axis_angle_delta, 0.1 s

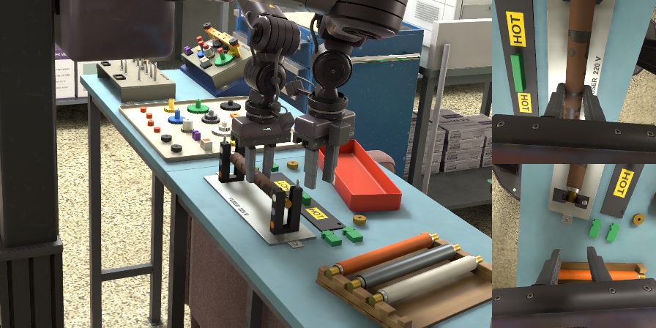R 378 -202 143, 0 0 -100, 95 32 0, 38. L 356 -4 71, 0 0 -100, -100 0 0, 25. Base. Camera -332 -1357 706, 41 83 -37, 91 -41 6

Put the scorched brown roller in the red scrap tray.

right position: 2.3 -2.9 0.0; rotation: -0.02 0.01 1.00 25.0
left position: -0.1 0.0 2.9; gripper: 1.6
base: 0.0 0.0 0.0
